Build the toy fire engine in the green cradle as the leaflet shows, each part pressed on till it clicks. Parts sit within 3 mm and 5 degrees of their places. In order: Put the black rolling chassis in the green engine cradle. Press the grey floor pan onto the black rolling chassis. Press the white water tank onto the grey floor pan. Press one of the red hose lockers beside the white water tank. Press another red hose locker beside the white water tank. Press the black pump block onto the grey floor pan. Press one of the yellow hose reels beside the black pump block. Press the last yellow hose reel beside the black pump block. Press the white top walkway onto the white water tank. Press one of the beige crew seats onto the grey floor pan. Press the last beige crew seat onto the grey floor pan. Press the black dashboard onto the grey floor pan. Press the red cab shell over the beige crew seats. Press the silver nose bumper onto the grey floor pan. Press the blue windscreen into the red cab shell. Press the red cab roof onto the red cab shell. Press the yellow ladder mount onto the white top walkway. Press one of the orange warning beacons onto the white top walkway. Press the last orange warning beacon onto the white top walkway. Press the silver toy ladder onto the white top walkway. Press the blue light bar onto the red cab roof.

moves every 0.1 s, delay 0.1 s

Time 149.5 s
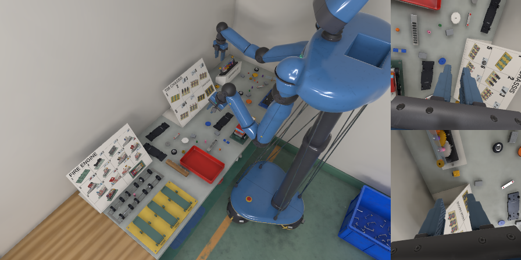C551 R544797647499600499571500430041e602753595 L522790519465590525429457555019e587793466

hold
hold
hold
L505498506
hold
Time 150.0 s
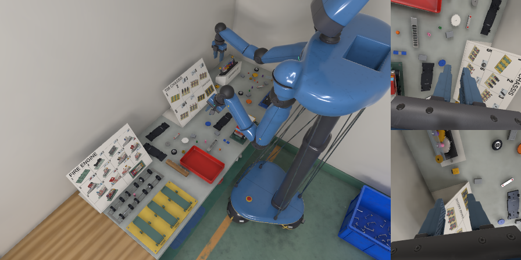C551 R541796644500600500572500430041e602753594 L520791516466590527428457554019e587793466

hold
hold
hold
B500500500
R501504501e500504500 L501503501e500504500
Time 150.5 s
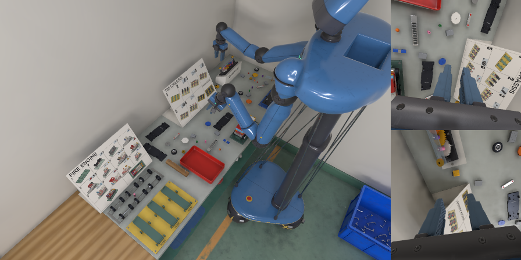C551 R542796645500600500571500430041e602753595 L521791517465590526428457555019e587793466

R502510503e500510500 L502509502e500510500
R502516502e500516500 L502515502e500516500
R500520500e500520500 L500520500e500519500
R499524498e501522500 L499524499e502521498
R499525498e501522499 L499525498e503521498
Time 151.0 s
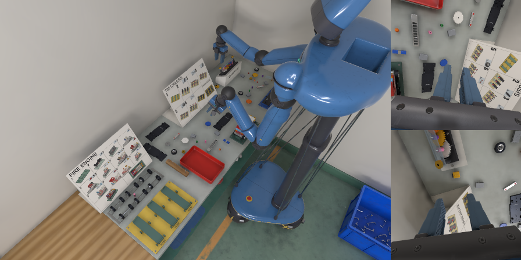C551 R543803646500600500571500430041e603759595 L521798518465590526428457555019e588799466

R500522500e500521500 L500522499e501521499
R501521501e500521500 L500521500e500521500
R501521501e500521500 L501521501e500521500
R500520500e500521500 L501520501e500521500
R500520500e500521500 L500520500e500521500
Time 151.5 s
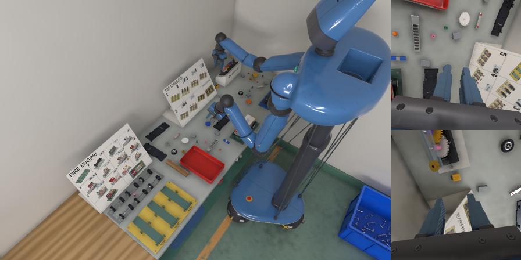C551 R543816646500600500571500430041e603771595 L521811517465590526428457555019e589811465

R500520499e500521500 L499520499e500520500
R500518499e500520500 L500519499e499520501
R500519500e500520500 L501520500e500520500
R500520500e500520500 L500519500e500520500
R500520500e500520500 L500519500e500520500
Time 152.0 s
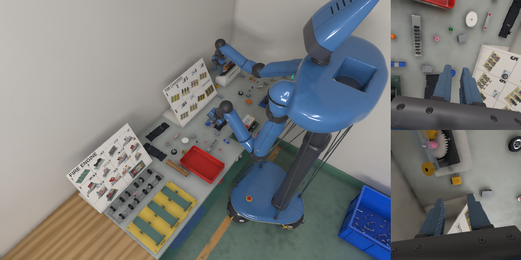C551 R543827646500600500571500430041e603782595 L521822517465590526428457555019e589822465

R500519500e500520500 L500519500e499520501
R500519500e500520500 L500519500e500520500
R500518500e500519500 L500518500e499520500
R500515500e500519501 L500516500e498520502
R501510500e499516501 L501510500e496516503
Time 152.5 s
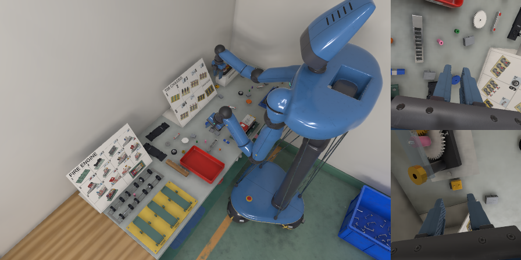C551 R543838646500600500571500430041e603793595 L521833517465590526428457555019e589833466

L500504500e497508502
hold
R500500500
hold
hold
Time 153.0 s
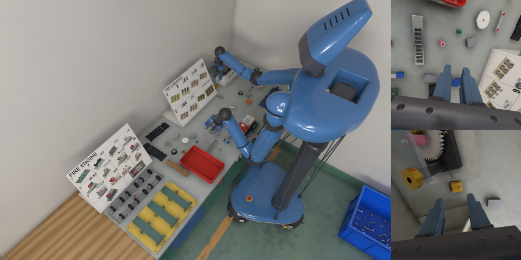C551 R543841646500600500571500430041e603797595 L521836517465590526428457555019e587837466

R500511499
R500522499
R500526499
R499526499
R499526499
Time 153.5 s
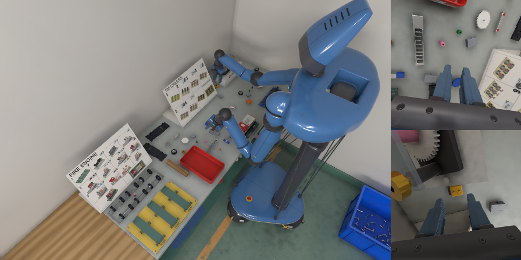C551 R543849646500600500571500430041e603799594 L521836517465590526428457555019e587837466

R499525499
R500520500
R500515500500500500460
R500509500
R500504500
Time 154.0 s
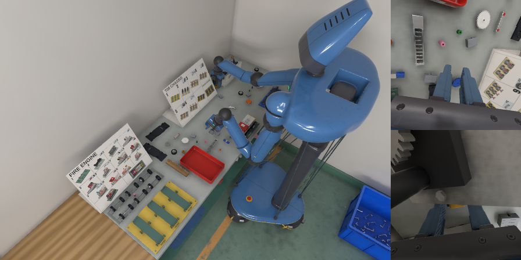C551 R542861645500600500571499430041e603799594 L521836517465590526428457555019e587837466

R500501500
hold
hold
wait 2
R500499500 L501498500
R500495500e501496499 L501494500e500494500
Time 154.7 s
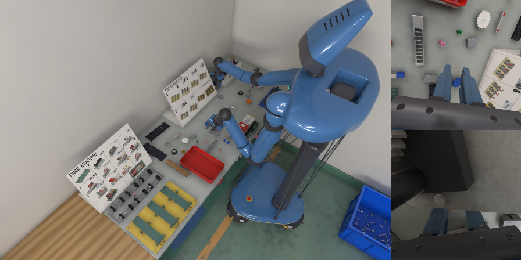C551 R542862645500600500571500430032e603799594 L521836517465590526428457555019e587837466

R500488500e501489499 L500489500e501488499
R500482500e500483500 L500483500e501482499
R500478500e500481500 L500479499e499480501
R500474500e501481499 L500474499e496480503
R500477500e501482499 L500476500e497480502
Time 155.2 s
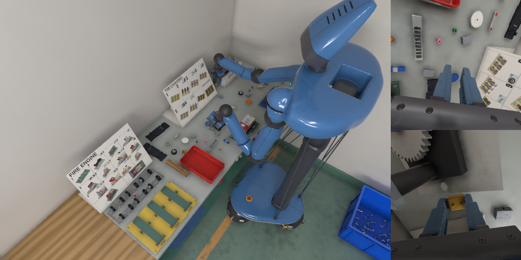C551 R542853645500600500571500430032e603792594 L521827517465590526428457555019e587831467

R500480500e501481499 L500479501e500480500
R501481500e500481500 L500481500e501480500
R500481500e500481500 L500482500e501480499
R500480499e500481500 L500481500e500480500
R500481499e500481499 L500481500e501480499
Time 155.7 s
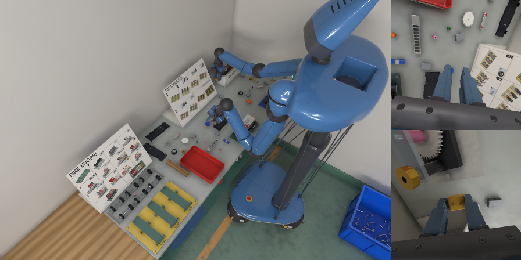C551 R542842645500600500571500430032e603781594 L521815517465590526428457555019e586820467

R500481500e501481500 L500480499e501480499
R500480500e501481500 L501480499e500480500
R500480500e500481500 L500481500e501481500
R500482500e500481500 L500481500e501481500
R500480500e501481500 L500480500e500480500
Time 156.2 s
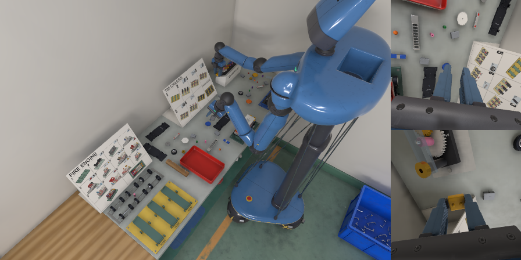C551 R542831645500600500571500430032e603771594 L521805517465590526428457555019e586809467

R500479500e501481500 L500480500e500480500
R501481500e501481500 L500481500e501480499
R501481500e501481500 L501480500e501480499
R500482500e500481500 L501482500e502480499
R500486500e500481500 L500486500e504481497
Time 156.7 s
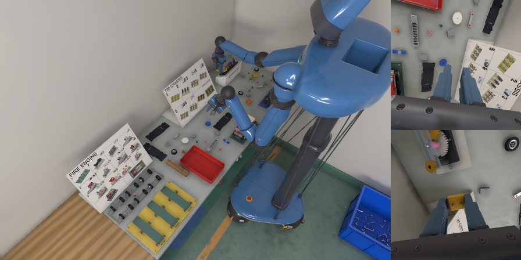C551 R542820645500600500571500430032e603760594 L521794517465590526428457555019e586798467

R500491500e500487500 L500492500e504487497
Le502495498
hold
hold
hold
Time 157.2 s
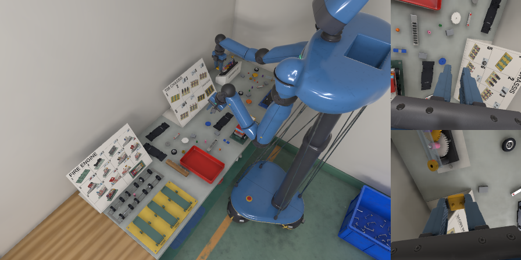C551 R542817645500600500571500430032e603754594 L521791517465590526428457555019e588792466

hold
R506501488500504500500 L504511495498500498500
R512504476500510500500 L509524490496500495500
R516506467500513500500 L513533487495500493500
R518506462500515500500 L515539484495500492500
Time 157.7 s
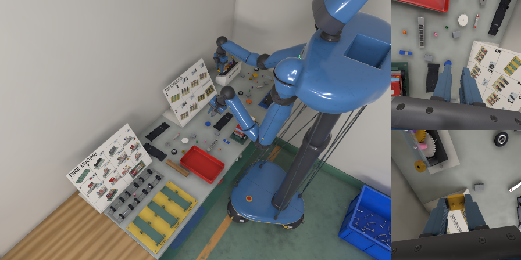C551 R545818639500600500564500423032e607761590 L523798515470593522426463556019e590793464

R520508459500517500500 L516543483494500492500
R521508458499517500500 L516544484493500492500
R521508458499517499500 L516544484493500492500
R520508459499518499500 L516543483494500491500
R520508459499518499500 L516543483494500491500
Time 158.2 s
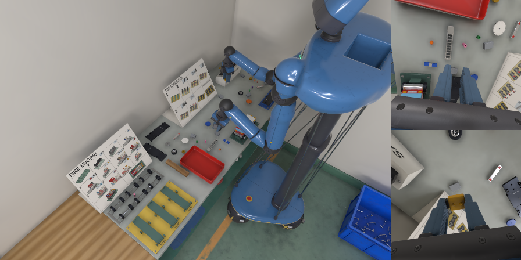C551 R556822616500600500537500407032e620778574 L532823506485598511422482560019e601793456

R520508458500517500500 L515543484493500492500
R520507459500517500500 L514540485494500493500
R520507459499517500500 L512537488495500494500
R520508459499517500500 L507530493497500496500
R519508460499517499500 L503522497
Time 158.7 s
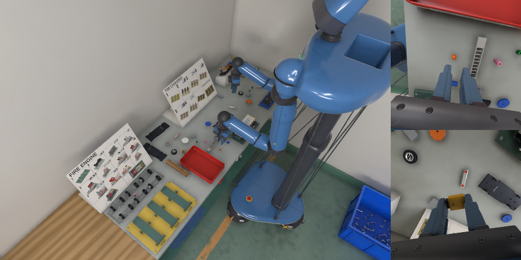C551 R567826593499600500504500400032e635788560 L539845498500600500421500561019e606792453

R519508460499517499500 L501512499
R520508459500517500500 L500503500
R520507459500517500500
R520507459499517500500
R520507459499517500500
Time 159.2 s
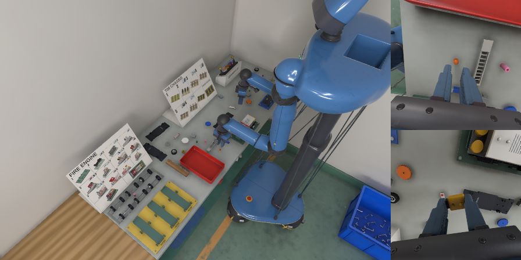C551 R578830571500600501471501404032e650792549 L540850498500600500420500561019e606792453

R519507460499517500500
R518507462499516500500
R517507465499515500500
R514505471499512500500
R510504479500509500500
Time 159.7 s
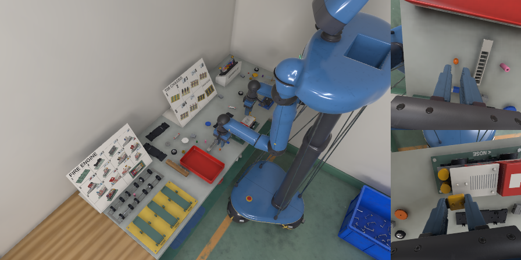C551 R588834550500600500444500417032e665793546 L540850498500600500420500561019e606792453

R505502489500505500500
hold
hold
hold
hold
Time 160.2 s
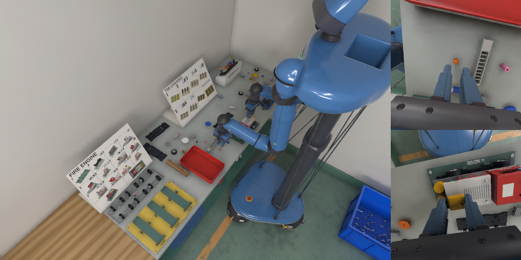C551 R590835546500600500439500421032e668793546 L540850498500600500420500561019e606792453

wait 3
L501500501
hold
L500499500
hold
R500501500 L500504500
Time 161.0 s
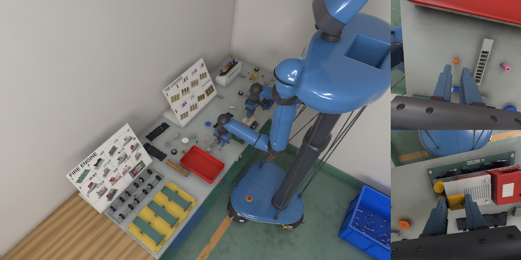C551 R590835546500600500439500421032e668793546 L540850498500600500420500561019e606792453

R501504500 L500513500
R502506500 L500519500
R501507500 L500521500
R500507500 L500519500
R500507500 L500515499
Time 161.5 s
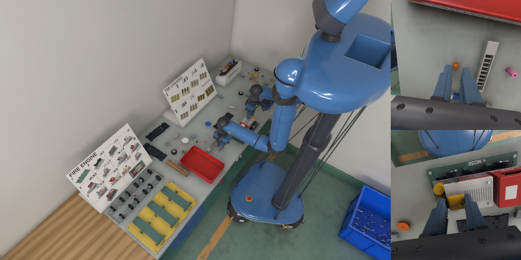C551 R590837546500600500439500421032e669792546 L540857498500600500420500561019e606792453

R500507500 L500510499500500500481
R500509499 L500505500
R500510499 L499502501
hold
hold
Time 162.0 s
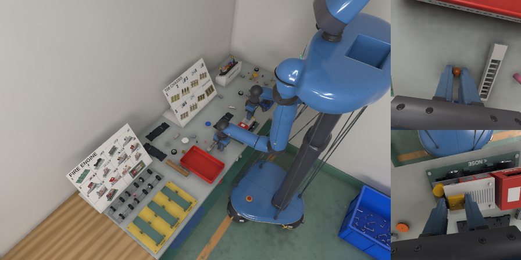C551 R590839546499600501439500421033e669792546 L540862498500600500420500561011e605792454

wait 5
L498501500
hold
hold
hold
R499504499
R499499499499501500510
R499499499499501500507
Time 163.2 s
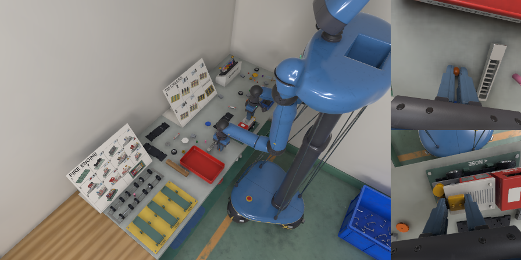C551 R590839546500600501439500421032e669793546 L540862498500600500420500561011e605792454

R499498500499500500500
hold
hold
hold
hold
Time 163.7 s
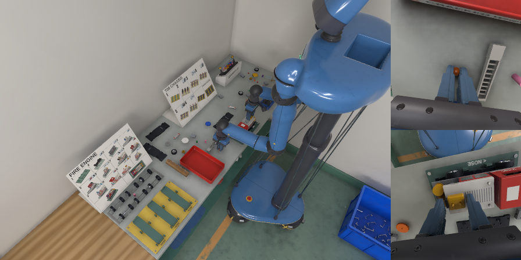C551 R590838546500600500438500421039e669793546 L539862498500600500420500561011e605792454

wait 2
R501487500 L500487500
R502475504500500500480 L500472500
R505479521500503500500 L501460501
R509490537500505500500 L505455503
R511499546500506500500 L516460511
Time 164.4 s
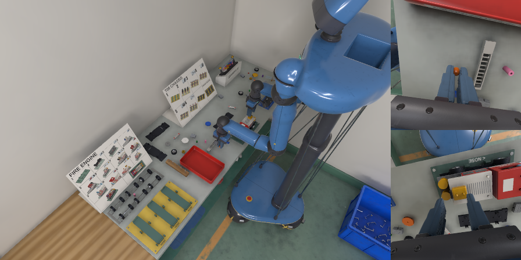C551 R591831550500600500437499422037e669793546 L539851498500600500420500561011e606792453

R512504549501506500500 L528469520
R512507549501506499500 L536481526
R512507549501506499500 L540490529
R511507549501506500500 L542494530
R512507549501506500500 L543495530
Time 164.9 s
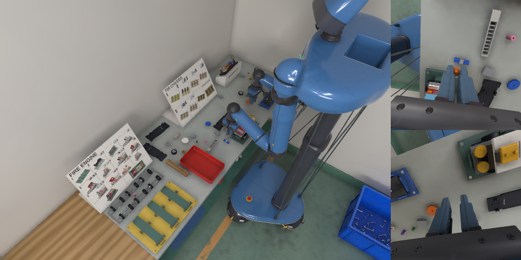C551 R598832576500600499429499430019e668793543 L555836509499600499420500561011e605792448

R512507550501506500500 L543495531
R512507550501507499500 L542495531
R512506550501507499500 L540495529
R512506550501506500500 L537497527
R511507549501506500500 L528503520
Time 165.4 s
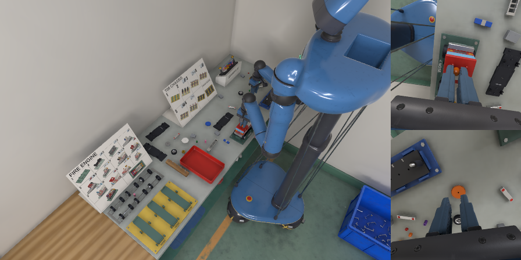C551 R604836603500600499421499439019e659793547 L578833525499600499421500561011e598792450

R512507549501506499500 L518507512
R512506549501506499500 L508506506
R511506550501506500500 L502502502501501500500
R511506550501506500500
R512506550501506500500 L500500500500500500500
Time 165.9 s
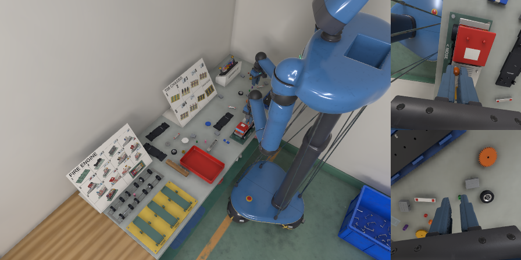C551 R611840630500600499414499449019e651791562 L586835531500600500421500561011e596793453

R512506549501506500500
R512507549500506500500
R511508546500506500500
R509510540501506500500
R506514526
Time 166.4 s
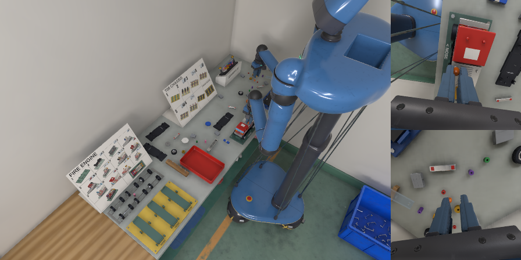C551 R617844656499600499409499459019e646784582 L586835531500600500421500561011e596793453

R503517512
R501512503
hold
hold
hold
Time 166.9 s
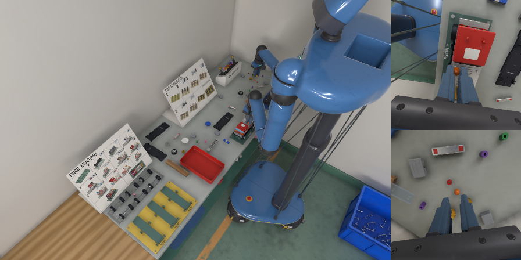C551 R619850664500600500408499461019e646781589 L586835531500600500421500561011e596793453

hold
hold
L501500500
L501499500
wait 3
R499508500 L500502500
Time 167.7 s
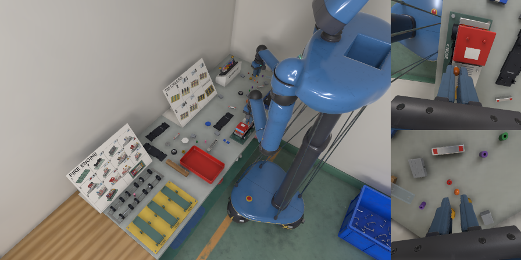C551 R619850664500600500408500461019e646781589 L586835531500600500421500561011e596793454

R498517501 L500505500
R498520501 L500507499
R498520501 L500507500
R499517500 L500506500
R500512500500500500481 L500506500
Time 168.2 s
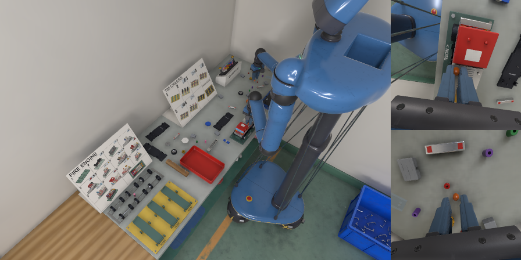C551 R618858664500600500408500461019e644779591 L586838531500600500421500561011e596793453

R500507500 L500506499
R500504500 L500506500
L500506500
hold
hold
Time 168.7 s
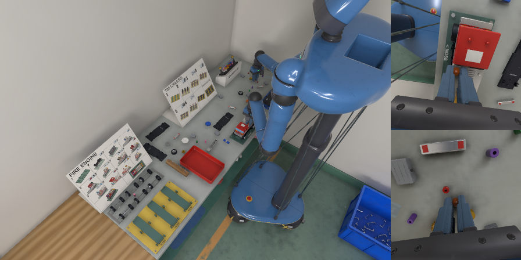C551 R618862664500600500408500461011e644778593 L586839531500600500421500561011e596792453

hold
hold
L500503500
L500500500500500500510
L500499500500500500507
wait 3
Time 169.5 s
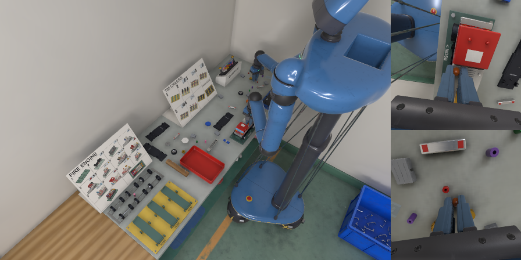C551 R618862664500600500408500461011e644779592 L586839531500600500421500561019e596793453

hold
hold
hold
R500487500 L499487500
R500471500 L496475498499500500509
R499458498 L483479490500499500500
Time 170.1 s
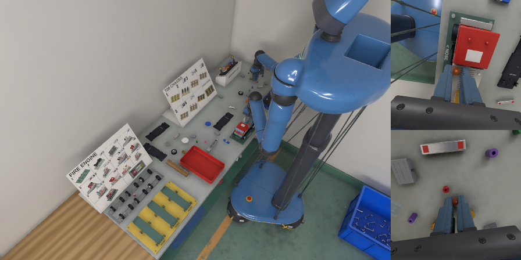C551 R618860664500600500408500461011e644779591 L586836531500600500421500561018e596793453

R498454493500501500500 L468491482
R494460479500505499500 L460501477500499500500
R489473463499509499500 L458507476
R485486454499511500500 L457510476499499500500
R484495451499512500500 L457511477
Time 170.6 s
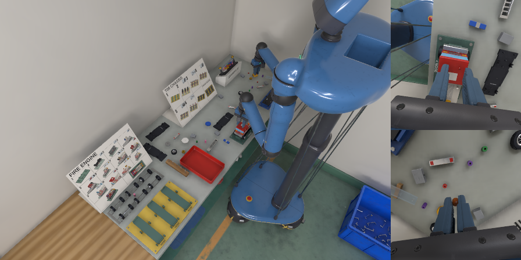C551 R616839655500600500405500468011e646785581 L570832522500600500420500560027e599792450

R484498449500512500500 L457511478500499501500
R484499449500512500500 L458511477500499501500
R484499448499513500500 L457510477500499501500
R484499448499513500500 L457510477500499501500
R484499448499512501500 L457511476499499501500
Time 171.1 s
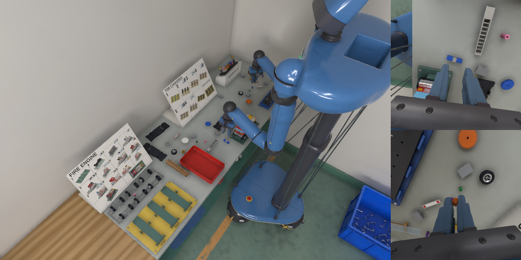C551 R607837628500600501400500491011e650791562 L546838510501600500419501558027e602792454

R484499449499512501500 L457511477499499501500
R484499449499512500500 L460512479500499501500
R483499449499512500500 L465514481500499501500
R484499449500513500500 L478517488
R484498448500513501500 L490518495
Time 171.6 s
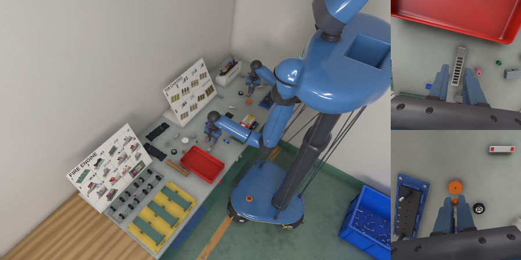C551 R598837600500600500401500514011e657793549 L524844497501600500418500557027e595793461

R484498449499512501500 L497512498
R485499449499512500500
R484499449499512500500
R484499448499512501500
R483499448499513501500
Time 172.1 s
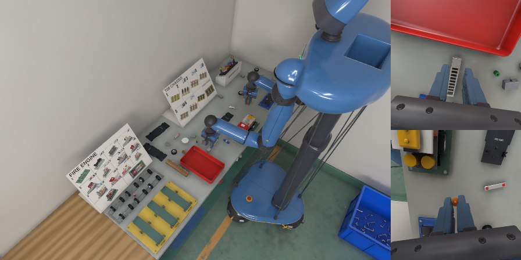C551 R589836572500600501407500536011e662793545 L522849496500600500418500557027e594793461

R483498449499513500500
R484498451499512500500
R486499455499511500500
R489499463499509500500
R491499473499506500500
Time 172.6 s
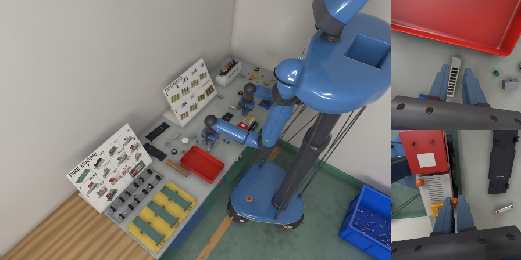C551 R580835545500600501417500556011e658793546 L522850496500600500418500557027e594793461

R495499486499503500500
R499499496
hold
R500500500
L500501500
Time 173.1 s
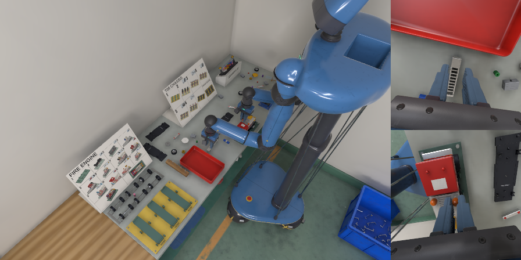C551 R578835538500600500421500561011e655793546 L522850496500600500418500557027e594793461

R500502500 L500509500
R500505500 L500517500
R500507500 L500520500
R500507500500501501500 L500520501500499500500
R500506500 L500517501
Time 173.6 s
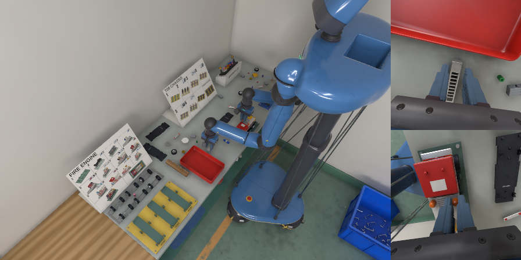C551 R578837537500600500421500561011e656793546 L522856496500600500418500557027e593793461

R500506500500500500500 L500513500500500500473
R501506500 L500508500
R501507500
L499501500
hold
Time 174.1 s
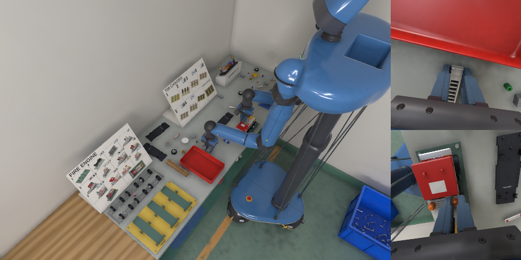C551 R578839537499600500421500562011e656793546 L522862496500600500417500556019e593793462

hold
hold
hold
R501502500
R501500500500500499510
R500499500500500499507
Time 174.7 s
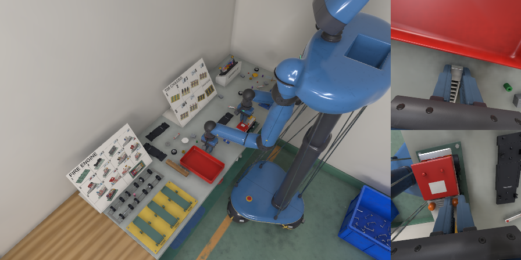C551 R578839537500600500421500562011e656793546 L522862496500600500417500556019e593793462

hold
hold
hold
hold
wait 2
R501487502 L500486500
